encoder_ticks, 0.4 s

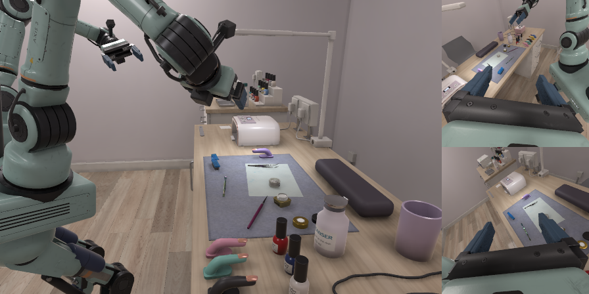R joints 74 -5 -5 108 63 89 64, 197 -467 284, 80 39 -45, 34 -92 -20, 94. L joints 1 9 1 94 45 88 50, 316 70 343, -17 -91 -38, -91 30 -29, 94. Torso joints 270. Camera -280 -877 380, 72 61 -32, 65 -76 -1
2893,1992,1996,3280,2764,3060,2775,94,2060,2147,2056,3118,2565,3047,2616,94,270

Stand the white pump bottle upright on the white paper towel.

2896,2002,1993,3265,2761,3043,2787,94,2060,2147,2056,3118,2565,3046,2616,94,270
